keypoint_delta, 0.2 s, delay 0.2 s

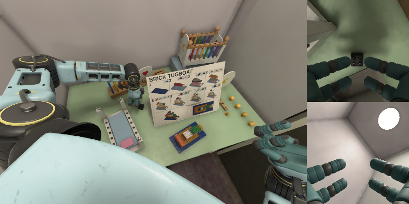R 264 191 68, -37 -85 38, 75 -51 -42, 34, tips 19 -25 109, 19 25 109, -19 25 110, -19 -25 110. L -97 589 386, 0 100 0, 21 0 98, 18, tips 19 17 109, 19 -17 109, -19 -17 109, -19 18 109. Base. Head 29 57. Camera 661, 0 84 54, 100 0 0

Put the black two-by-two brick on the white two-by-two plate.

R500500500496502501503498497t500500501i500500501m500500500r500500500 L500543498501500502500500502t500500500i500500500m500500500r500500500 B500500500
